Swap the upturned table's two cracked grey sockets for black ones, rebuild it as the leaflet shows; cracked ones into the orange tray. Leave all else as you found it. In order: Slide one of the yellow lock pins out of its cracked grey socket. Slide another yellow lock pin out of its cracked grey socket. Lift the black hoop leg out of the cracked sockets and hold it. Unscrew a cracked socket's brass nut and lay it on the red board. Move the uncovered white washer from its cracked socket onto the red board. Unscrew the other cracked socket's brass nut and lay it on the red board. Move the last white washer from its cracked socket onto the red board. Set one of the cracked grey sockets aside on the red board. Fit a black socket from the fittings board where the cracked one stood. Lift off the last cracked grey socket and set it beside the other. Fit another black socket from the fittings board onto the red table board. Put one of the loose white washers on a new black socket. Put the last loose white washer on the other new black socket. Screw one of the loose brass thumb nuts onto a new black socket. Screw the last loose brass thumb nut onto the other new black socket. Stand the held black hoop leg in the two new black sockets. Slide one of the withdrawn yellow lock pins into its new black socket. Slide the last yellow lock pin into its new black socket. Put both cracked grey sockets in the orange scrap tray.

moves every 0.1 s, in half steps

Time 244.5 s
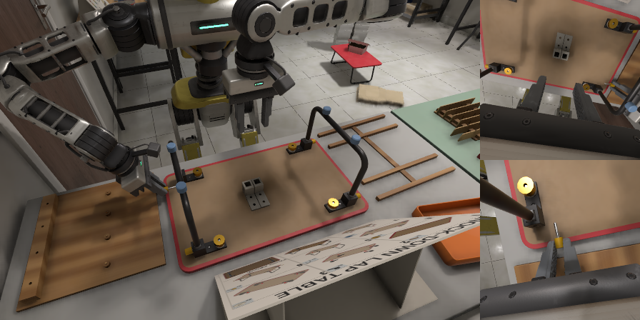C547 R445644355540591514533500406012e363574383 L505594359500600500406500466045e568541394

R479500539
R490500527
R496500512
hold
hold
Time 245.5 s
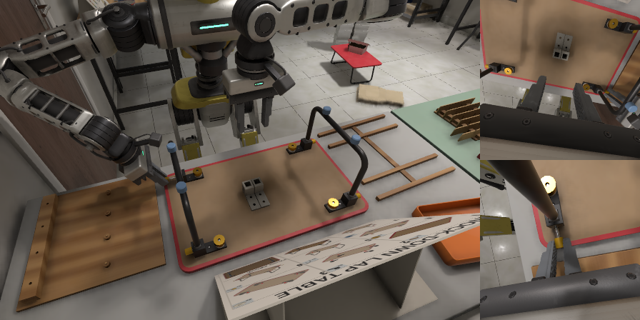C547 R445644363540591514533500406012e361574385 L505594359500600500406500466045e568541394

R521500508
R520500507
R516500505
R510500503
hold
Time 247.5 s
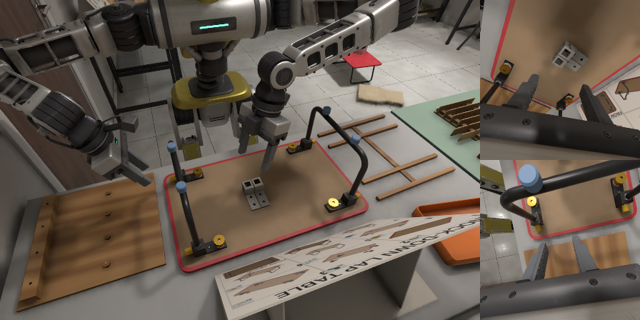C547 R443619346540591514533500406040e363568381 L505619357480596478573500432068e579547399

L500538497490410507500e495528486
L500538497488410506500e485540477
L501538496486410505500e466534468
L501536496486412502500e451530462
L500532497490424500500e450530463
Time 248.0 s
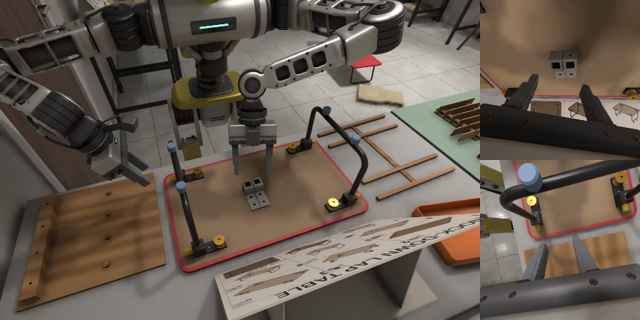C547 R443619346540591514533500406040e363568381 L505629356500592460600500501068e572555392

L501526498491438499500e455524470
L501524498493460500500
L500522500497480500500
L500512500
L500504500500498500500
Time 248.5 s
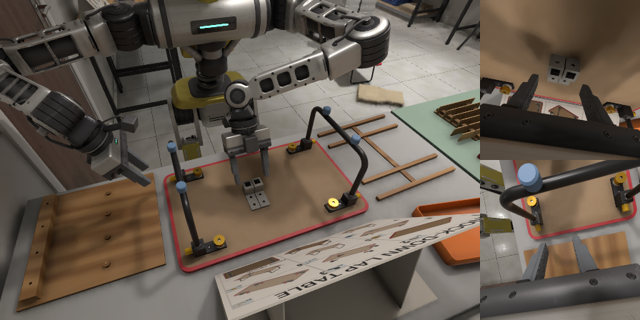C547 R443619346540591514533500406040e363568381 L505635356514590459594500533068e565561387

hold
hold
L502518501
L503536502500498500500
L502540501
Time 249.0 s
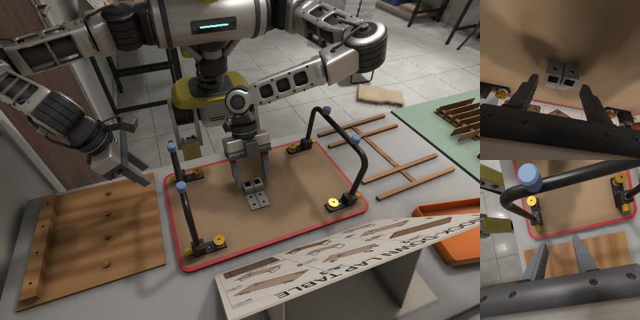C547 R443619346540591514533500406040e363568381 L506640356515590459594500534068e564563387

L500534500
L500520500
hold
hold
L500500500500500500479
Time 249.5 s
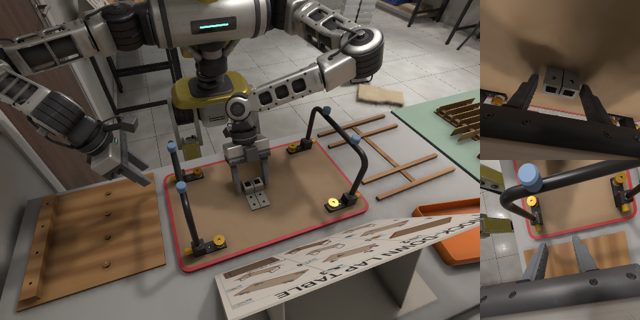C547 R443619346540591514533500406040e363568381 L506643356515590459594500534067e564567387

hold
hold
hold
L500496500
L500474500
L501448498
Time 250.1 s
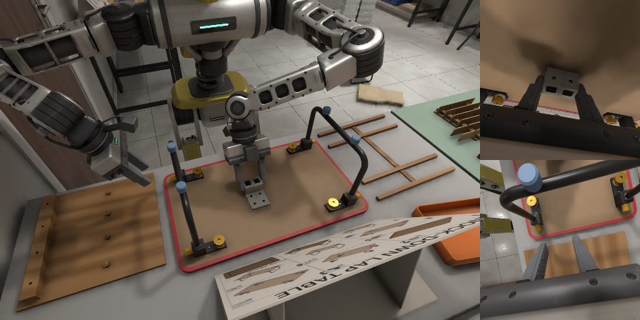C547 R443619346540591514533500406040e363568381 L506641356515590459594500534050e564565387

L500420500e508446506
L500398500
L500384500
L503382500
L510384500
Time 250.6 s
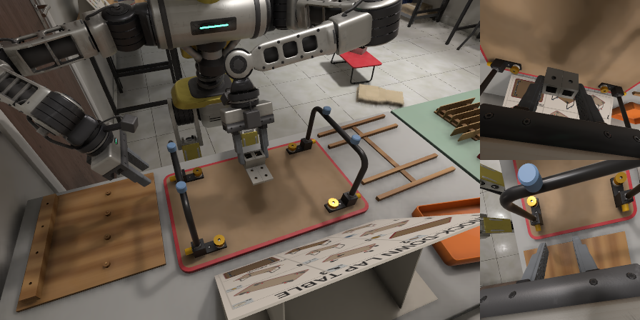C547 R443619346540590514533500406040e363569381 L506617356515590459594500534050e568549391

L523390499
L544408500500502500500e540452544
L564430500500504500500
L589454501500504500500
L609474500501504498500
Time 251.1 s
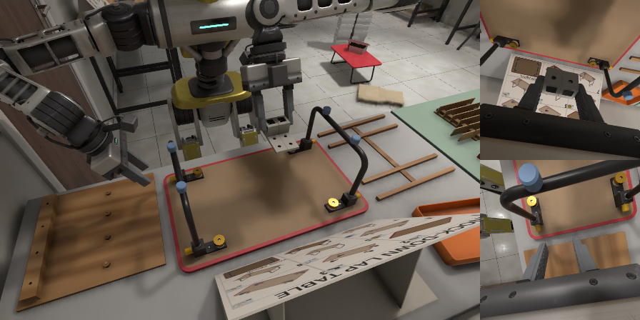C547 R443619346540590514533500406040e363568381 L520591356513590458595501532050e581540404

L619490500501504498500
L619498500500504500500
L619500500498504499500
L620500501498506499500e549528593
L619500503500506500500e538526590
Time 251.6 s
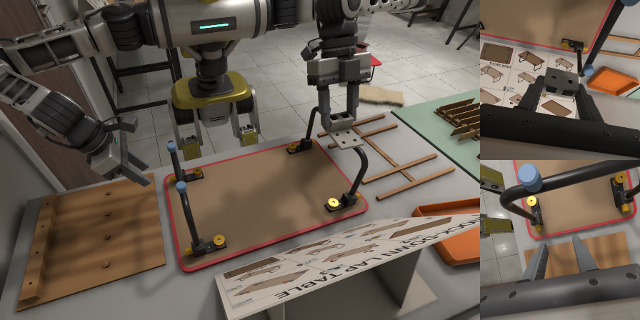C547 R443619346540590514533500406040e363568381 L553590356512590457596500527050e599548428

L622500503500504500500e527526579
L620500501501504498500
L620500501500506497500
L620500499
L620500491500504500500
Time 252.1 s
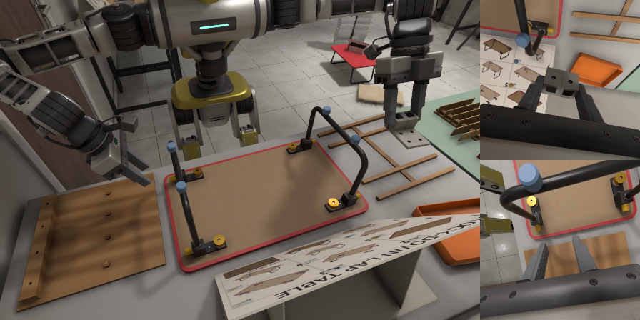C547 R443619346540590514533500406040e363569381 L586590357510590457597500523050e605555447

L615498475500506500500
L608500458501506498500
L594500435500506497500e491486444
L582504421498506499500
L567516422
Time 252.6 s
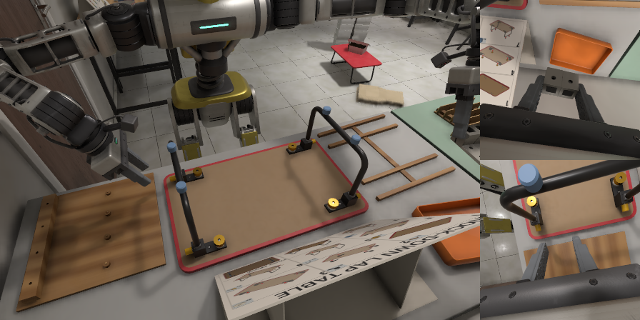C547 R443619346540591514533500406040e363568381 L615590343507590457598501518050e603554437

L551536433498502499500
L536562447500502497500
L524586461
L513606475498502499500
L504616488
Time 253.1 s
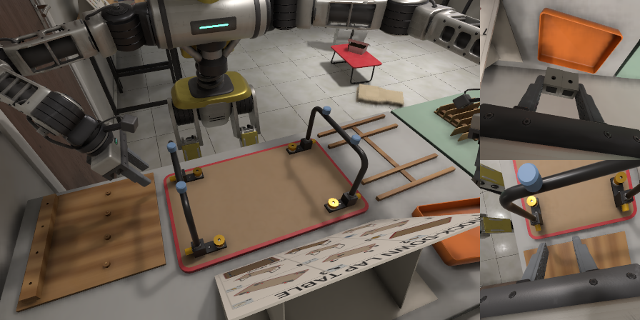C547 R443619346540591514533500406040e363568381 L625609331507590457599500516050e599561423

L498612496
L497602498500500500500
L498580499
L497554500
L497526500
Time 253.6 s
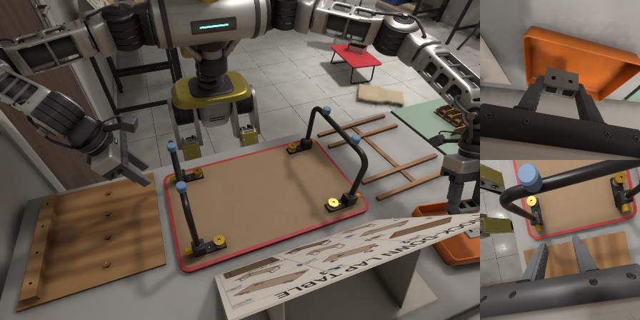C547 R443619346540591514533500406040e363568381 L625632330507590457599500515050e598571421

hold
hold
L500500500
L500502500
L500514503
L502528504500502500500
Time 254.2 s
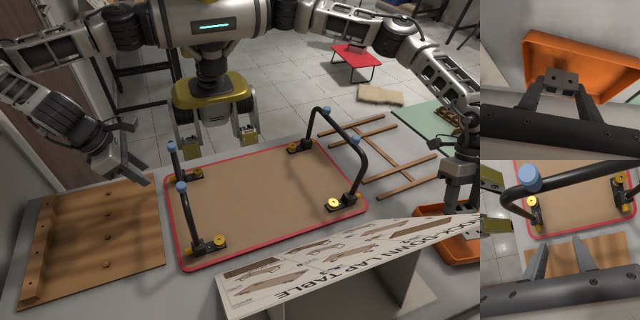C547 R443619346540591514533500406040e363568381 L624636330507590456599500516050e597572421

L502538504
L502540501
L499536502
L500526500
L500514500
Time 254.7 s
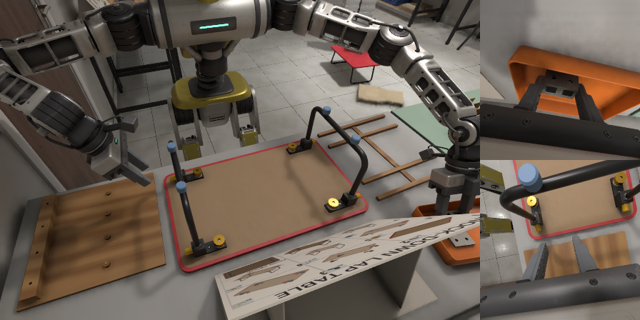C547 R443619346540591514533500406040e363568381 L625645331506590456599500515050e596576420

hold
hold
L499502502500500500518
hold
hold
hold
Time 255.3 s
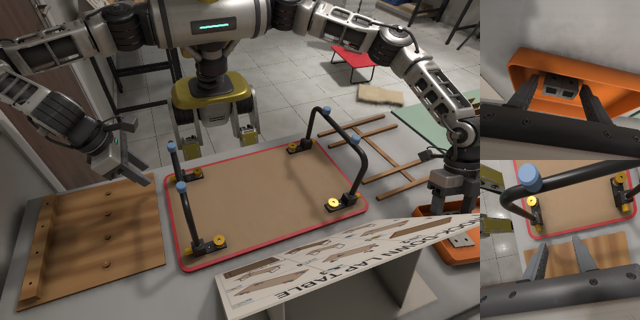C547 R443619346540591514533500406040e363568381 L624646331506590456599500515068e596576420

L502488501
L500468503
L499442504
L500418507e516454519
L500408510
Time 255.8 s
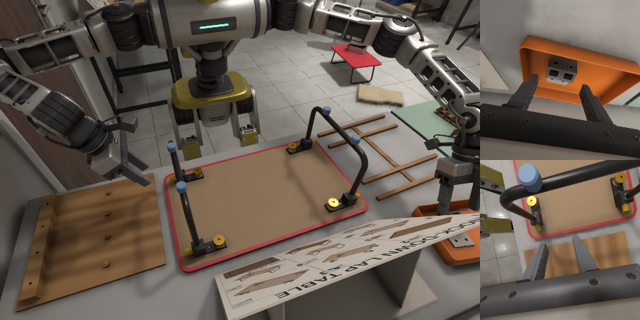C547 R443619346540591514533500406040e363568381 L625634332506590456599500515068e599570423

L497410510
L497424508
L499442504
L499464502
hold
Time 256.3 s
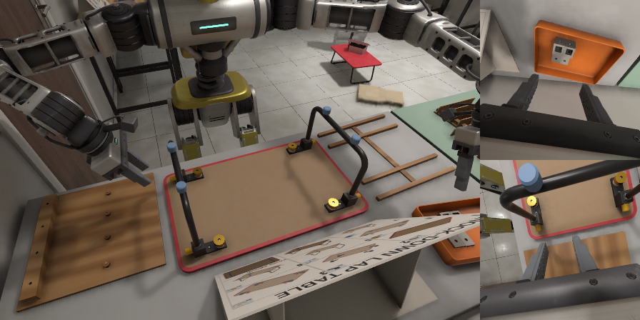C547 R443619346540590514533500406040e363568381 L624616334506590456599500515068e601563427

L500498500
hold
hold
hold
hold
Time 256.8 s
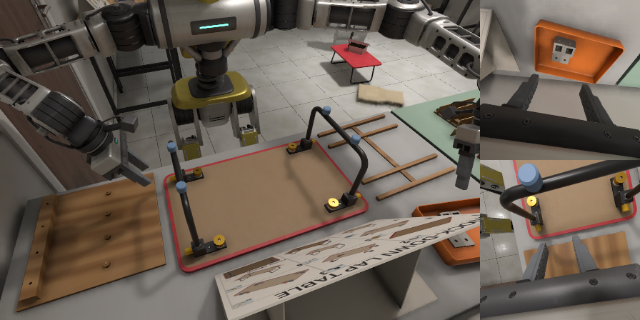C547 R443619346540591514533500406040e363568381 L624615334506590456599500515068e601563427

hold
hold
hold
hold
hold
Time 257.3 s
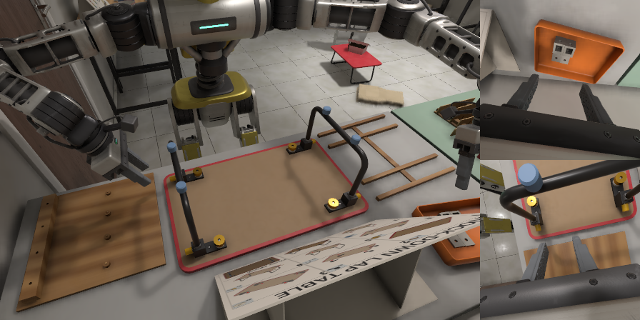C547 R443619346540591514533500406040e363568381 L624615334506590456599500515068e601563427

done
